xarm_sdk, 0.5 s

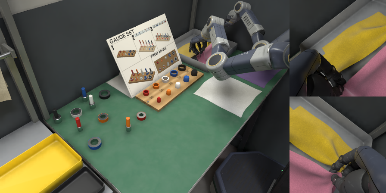R 593 -269 908, -10 8 -99, 99 1 -10, 0, tips 19 49 120, 27 58 126, 4 51 123, -12 55 119, -28 51 109. L 595 -81 908, -12 -14 -98, -98 15 10, 0, tips 13 -40 121, 21 -46 124, 4 -53 122, -12 -53 119, -27 -87 110. Base. Camera 16 1034 1602, 51 -56 -65, -74 -67 0
right.set_servo_cartesian([593.2, -269.3, 908.0, -174.2, -4.3, 90.0])
right.set_gripper_position(0)
right.move_thumb(19.0, 49.4, 120.0)
right.move_index(27.2, 58.3, 125.7)
right.move_middle(3.6, 50.8, 123.1)
right.move_ring(-12.5, 55.5, 119.4)
right.move_little(-28.0, 51.5, 108.9)
left.set_servo_cartesian([595.4, -80.7, 908.0, 174.4, -8.9, -97.6])
left.set_gripper_position(0)
left.move_thumb(12.6, -39.9, 121.3)
left.move_index(21.5, -46.3, 124.3)
left.move_middle(4.2, -53.1, 122.1)
left.move_ring(-11.8, -52.9, 119.5)
left.move_little(-27.3, -87.0, 109.9)
base.move(0.0, 0.0, 0.0)

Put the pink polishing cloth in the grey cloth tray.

right.set_servo_cartesian([601.8, -269.2, 902.5, -173.4, -4.1, 90.0])
right.move_thumb(19.9, 73.3, 105.3)
right.move_index(19.4, 36.8, 116.0)
right.move_middle(4.2, 45.8, 120.2)
right.move_ring(-12.5, 55.4, 119.4)
right.move_little(-27.9, 51.4, 108.9)
left.set_servo_cartesian([603.6, -81.2, 902.3, 173.7, -8.9, -97.5])
left.move_thumb(19.6, -65.8, 108.0)
left.move_index(18.2, -26.9, 114.0)
left.move_middle(4.4, -51.9, 121.6)
left.move_ring(-11.8, -52.8, 119.4)
left.move_little(-27.1, -88.7, 109.7)
base.move(-0.2, 0.2, 0.0)
